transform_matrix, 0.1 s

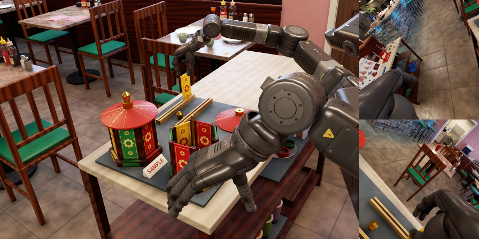R 617 -495 202, 9 0 -100, 98 -16 8, 22, tips 15 28 124, 23 65 126, 6 65 125, -10 40 66, -22 39 60. L 410 379 345, 0 0 -100, -100 0 0, 96, tips 15 12 123, 21 -106 124, 4 -106 125, -13 -107 122, -28 -104 102. Base. Camera 360 788 748, 19 -84 -51, -98 -18 -8
right matrix: 0.164 0.983 0.086 0.617 0.986 -0.165 -0.002 -0.495 0.012 0.085 -0.996 0.202; gripper: 0.022; thumb: 0.015 0.028 0.124; index: 0.023 0.065 0.126; middle: 0.006 0.065 0.125; ring: -0.010 0.040 0.066; little: -0.022 0.039 0.060
left matrix: 0.001 -1.000 0.003 0.410 -1.000 -0.001 0.000 0.379 0.000 -0.003 -1.000 0.345; gripper: 0.096; thumb: 0.015 0.012 0.123; index: 0.021 -0.106 0.124; middle: 0.004 -0.106 0.125; ring: -0.013 -0.107 0.122; little: -0.028 -0.104 0.102
base: 0.000 0.000 0.000

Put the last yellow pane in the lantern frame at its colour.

right matrix: 0.308 0.948 0.081 0.628 0.951 -0.308 -0.023 -0.552 0.003 0.085 -0.996 0.192; index: 0.023 0.064 0.125; middle: 0.006 0.065 0.126; little: -0.021 0.039 0.060
left matrix: 0.001 -1.000 0.002 0.410 -1.000 -0.001 -0.001 0.379 0.001 -0.002 -1.000 0.345
